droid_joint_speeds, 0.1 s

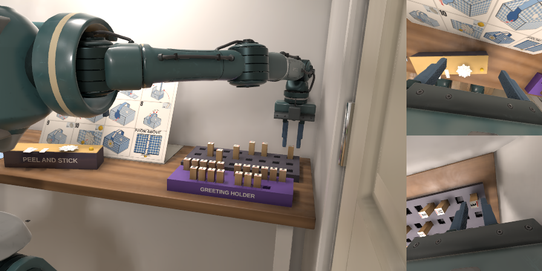R joints 92 58 -102 41 98 -84 -17, 509 -593 66, 1 0 -100, -2 -100 0, 28. L joints 100 12 -89 105 -80 90 -87, 356 -26 148, -1 0 -100, 0 -100 0, 110. Torso joints 343. Base. Camera -530 -570 353, 94 22 -26, 23 -97 3

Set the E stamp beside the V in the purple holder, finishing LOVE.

[-0.10, -0.05, 0.02, -0.10, 0.02, 0.05, -0.04, 1.00, 0.00, 0.00, 0.00, 0.00, 0.00, 0.00, 0.00, 0.00, 0.000, 0.000, 0.000, 0.00]
